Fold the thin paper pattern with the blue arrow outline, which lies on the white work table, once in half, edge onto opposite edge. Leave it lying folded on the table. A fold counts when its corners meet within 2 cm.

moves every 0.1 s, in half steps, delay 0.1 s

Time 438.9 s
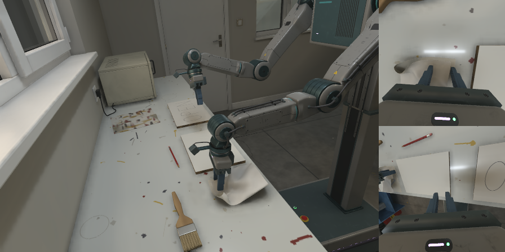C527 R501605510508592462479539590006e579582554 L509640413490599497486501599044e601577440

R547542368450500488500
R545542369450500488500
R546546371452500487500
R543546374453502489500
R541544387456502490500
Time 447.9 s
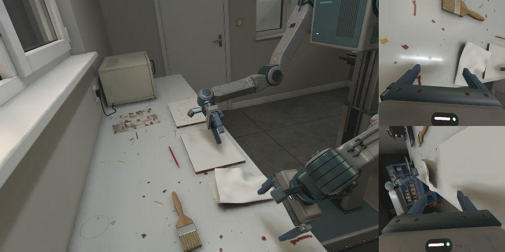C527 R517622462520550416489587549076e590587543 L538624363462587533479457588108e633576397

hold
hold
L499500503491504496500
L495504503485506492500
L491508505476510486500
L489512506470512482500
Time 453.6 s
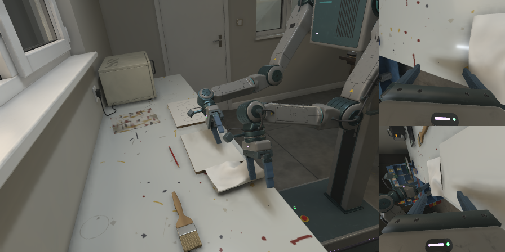C527 R517622462520550416489587549076e590587543 L540625396505586450480550584108e623598447

L499492512
L501496506495500498500
hold
hold
hold
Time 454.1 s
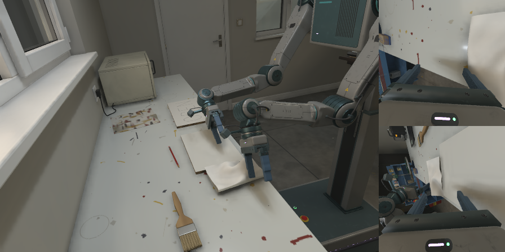C527 R517622462520550416489587549076e590587543 L540624398506583444481556581108e623598450

L501496506496502500500
L500496509493502499500
L499498512490502499500
L499500512487502498500
L499502512487500498500
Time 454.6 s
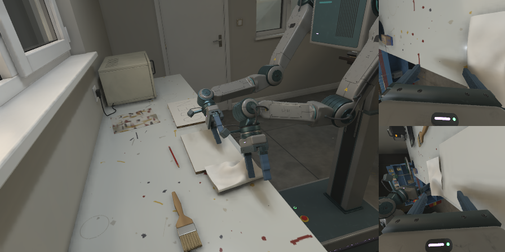C527 R517622462520550416489587549076e590587543 L540624399506581441482559579108e623598451

L499504512487500498500
L501504511489500497500
L500504509492500498500
hold
hold
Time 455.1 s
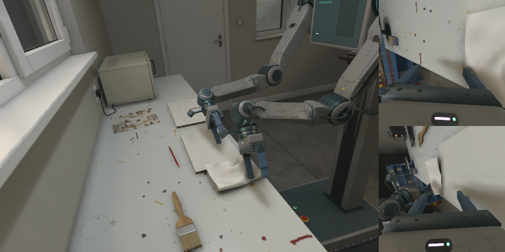C527 R517622462520550416489587549076e590587543 L539625400508576435483565574108e623598456

hold
hold
L502498504
L502500504497500499500
hold
L502500504
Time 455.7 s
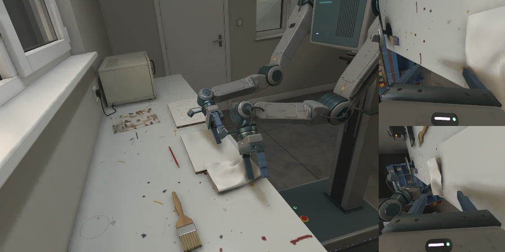C527 R517622462520550416489587549076e590587543 L539626401508575434483566573108e622598456

L502500504498500501500
hold
L502498504
hold
hold
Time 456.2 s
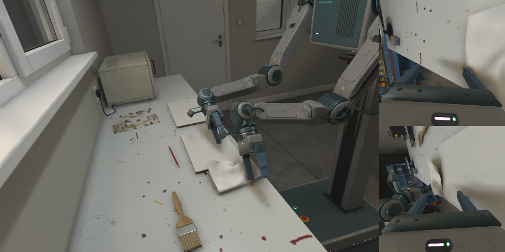C527 R517622462520550416489587549076e590587543 L539626401508574433483567572108e623599457

hold
L502496499
L502494495
L503494489503500501500
L505494484505500502500
L508494477510500501500
L508496473515500503500
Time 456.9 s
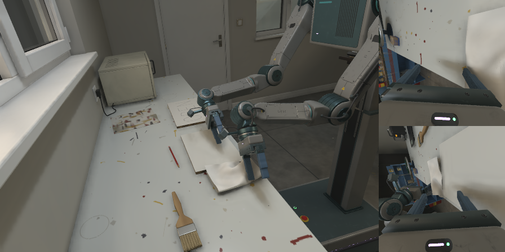C527 R517622462520550416489587549076e590587543 L540626399508575435483565574108e623599454

L509498470523500505500
L510500467531500506500
L510502467537500510500
L510502467541500509500
L510500472542500511500
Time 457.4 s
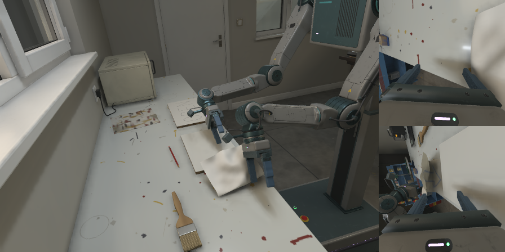C527 R517622462520550416489587549076e590587543 L541627393505585448481552583108e624598445

L507498476544500510500
L507494483544500510500
L506492485544500510500
L504490491539500509500
L504490495532500508500
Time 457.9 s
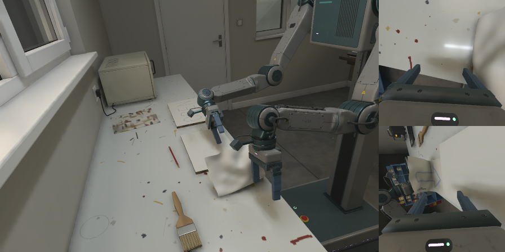C527 R517622462520550416489587549076e590587543 L542627388499597475478524595108e627594429

L504490498521500505500
L503492501
hold
hold
hold
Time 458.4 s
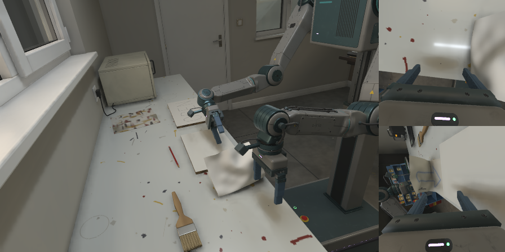C527 R517622462520550416489587549076e590587543 L542626387495599490478509597108e628592422

hold
hold
L502488504496500500460
L504478507493498499460
L502468517488498499460
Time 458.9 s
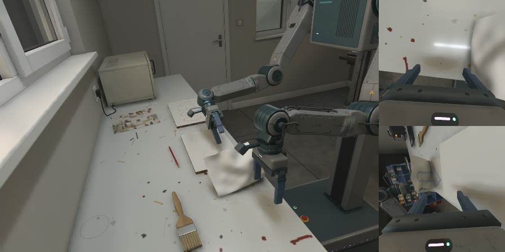C527 R517622462520550416489587549076e590587543 L542626387496599489478510597108e628592422

L501462527485500497500
L499462537482500496460
L497466545482500496469
L496476552485500497500
L496484555486500496500
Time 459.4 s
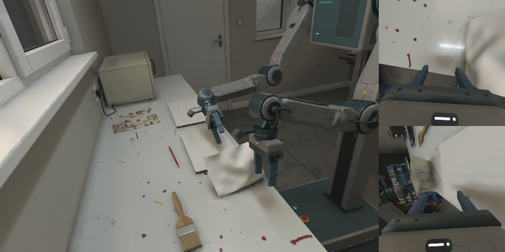C527 R517622462520550416489587549076e590587543 L542619394497597478478521595060e626594431

L496492555
L494498556495500498500
L493506549
L495510541497500499500
L496512534
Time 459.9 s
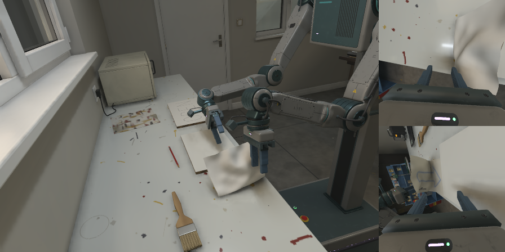C527 R517622462520550416489587549076e590587543 L541619403499596474478525594048e624596439

L497510529
L499510528
L500512525
L501512522
L501514522
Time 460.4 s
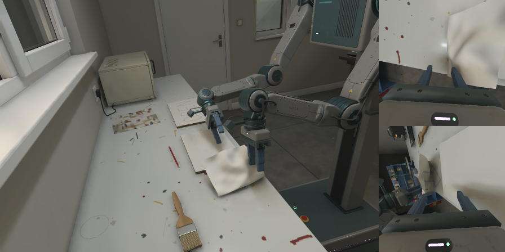C527 R517622462520550416489587549076e590587543 L540622409499596473478526594048e624597444

L501514522
L502516520
L502516520
L502516517
L504516516
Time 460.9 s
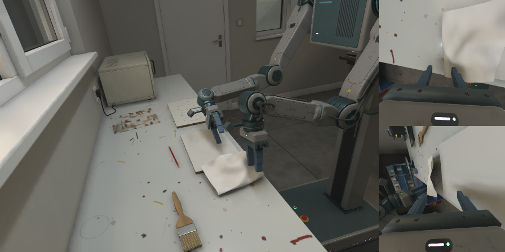C527 R517622462520550416489587549076e590587543 L540625413499596473478526594048e624599448

L504514512
hold
hold
hold
hold
hold
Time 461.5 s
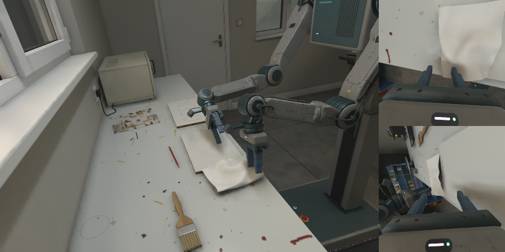C527 R517622462520550416489587549076e590587543 L540628414499596473478526594048e625599450

L501498502500508500500
L498498501502518499503
L495498498503528501500
L492496498504538500505
L492498498504542500500
L492498498506544499503
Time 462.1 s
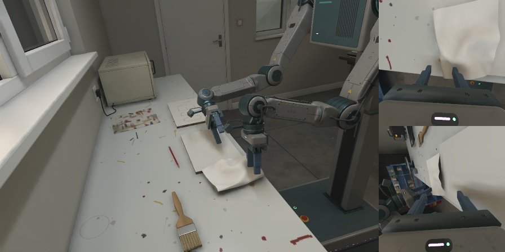C527 R517622462520550416489587549076e590587543 L539628414496597475490525596053e626600449

L490498499509544500500
L490498499511544499504
L490500499512544496500
L488500499513544495500
L487500500513542495500
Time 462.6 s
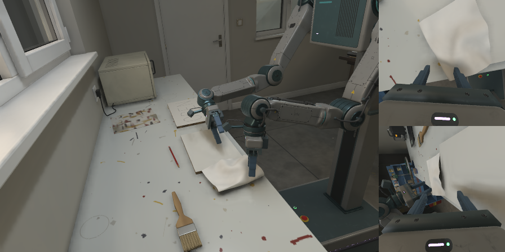C527 R517622462520550416489587549076e590587543 L537629413490598484524518595060e626599443

L488500502512542493503
L488500504512542493500
L489500506512544493500
L490500507513542491500
L490502507515540490500
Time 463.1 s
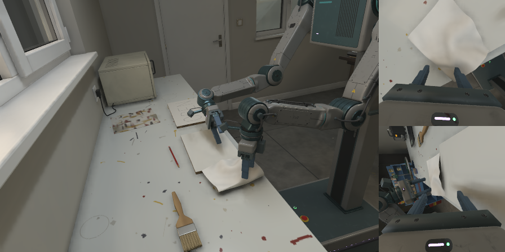C527 R517622462520550416489587549076e590587543 L534629413492599494549509587063e623596440

L492504507519534485500
L494508506524528480503
L498508505524518478500
L500508504524510478505
L503508501523504479500
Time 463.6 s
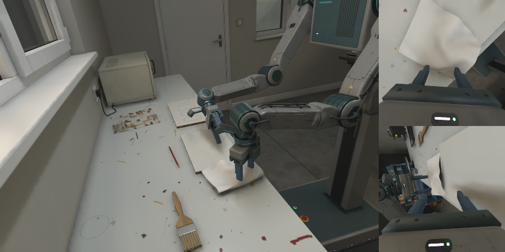C527 R517622462520550416489587549076e590587543 L532631414505599510568489573064e615588435

L504510498520502482500
L504508495516498487500
L507508496511496492500
hold
hold
